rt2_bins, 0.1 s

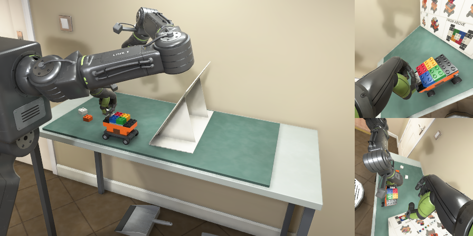R 432 -231 335, 0 0 -100, 56 83 0, 25, tips 17 19 107, 16 75 107, 7 43 74, -10 40 66, -22 39 59. L 440 -120 113, 0 -1 -100, -100 2 0, 0, tips 17 -40 106, 19 -51 106, 7 -43 72, -10 -40 64, -21 -39 57. Base. Camera -550 -770 693, 84 29 -45, 35 -94 4

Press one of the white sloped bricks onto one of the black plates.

0 128 128 128 128 128 128 188 128 128 128 128 128 128 128 128 128 128 128 128 128 128 128 128 129 132 128 128 128 254 128 132 129 127 125 129 128 128 128 128 128 128 128 128 128 128 128 128
